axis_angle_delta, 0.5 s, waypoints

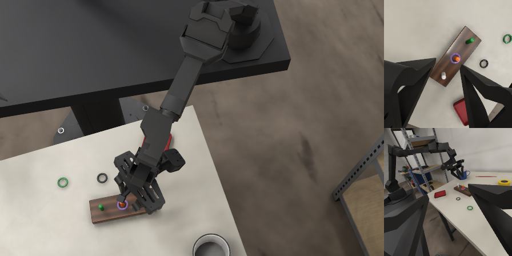R 283 -172 194, 50 87 -6, 87 -50 1, 66. L 524 101 97, 12 -30 -95, -91 -41 1, 41. Camera 890 173 1339, -39 8 -92, 19 98 1

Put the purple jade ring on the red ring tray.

right position: 0.0 0.0 0.0
left position: -1.5 -1.9 -5.2; rotation: -0.88 -0.46 -0.10 3.1
